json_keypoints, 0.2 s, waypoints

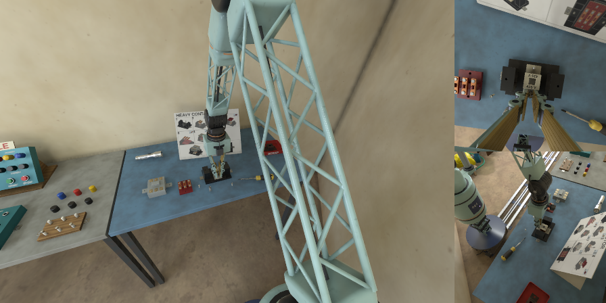R 705 -1 55, 0 0 -100, -2 -100 0, 12. Base. Head -20 38. Camera 61 180 725, 74 -27 -61, -34 -94 0
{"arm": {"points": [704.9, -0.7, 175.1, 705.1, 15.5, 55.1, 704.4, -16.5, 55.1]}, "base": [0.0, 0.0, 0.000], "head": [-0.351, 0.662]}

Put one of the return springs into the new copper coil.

{"arm": {"points": [705.0, -0.7, 175.1, 705.3, 23.0, 55.1, 704.3, -24.0, 55.1]}}
